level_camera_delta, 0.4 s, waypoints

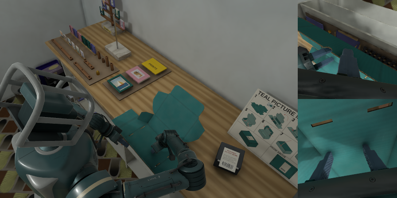R 51 1073 647, -21 93 29, -80 0 -61, 65. L -117 1029 639, 61 78 -10, -47 46 75, 0. Base. Camera 1941, 0 73 68, 100 0 0

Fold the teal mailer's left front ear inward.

R470436487499500500545 L427519558487506493500 B500500500
